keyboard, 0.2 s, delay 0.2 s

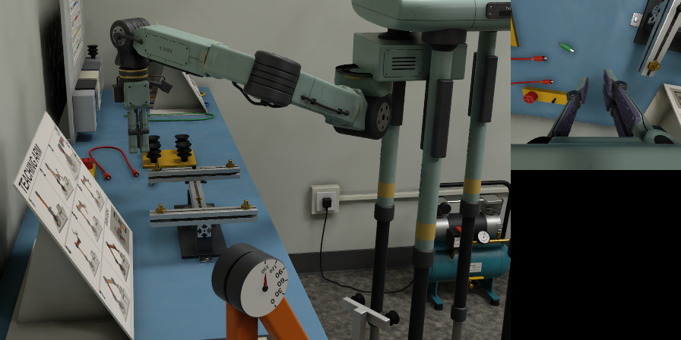R -266 471 1606, 1 100 0, 33 0 -94, 26. Base. Camera 1452, 0 32 95, 100 -1 0

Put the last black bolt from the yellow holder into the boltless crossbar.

> a38 f5 w22 q12
